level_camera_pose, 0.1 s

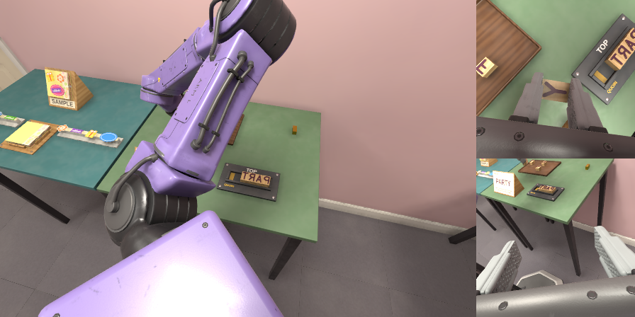R 341 383 -70, -40 43 81, 91 6 41, 94. L -97 511 514, 50 85 17, 29 1 -96, 33. Base. Head 56 52. Camera 1493, 0 79 62, 100 0 0
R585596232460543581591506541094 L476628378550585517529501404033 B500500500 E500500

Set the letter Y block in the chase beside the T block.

L490634364553585495490500401025
